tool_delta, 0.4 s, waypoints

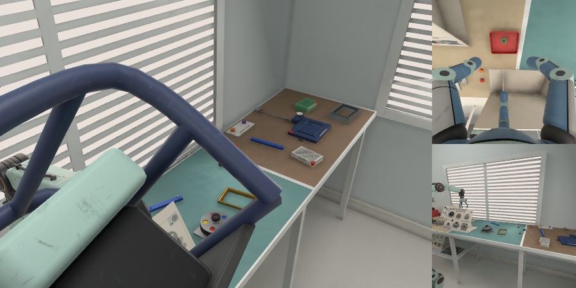R -460 773 701, 0 100 0, 90 0 45, 89, tips 0 -52 146, 45 26 147, -46 26 146. Base. Camera 1017, 0 53 85, 100 -1 0

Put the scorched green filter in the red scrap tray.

R467517436500499500501t500499500i500500500m500500500
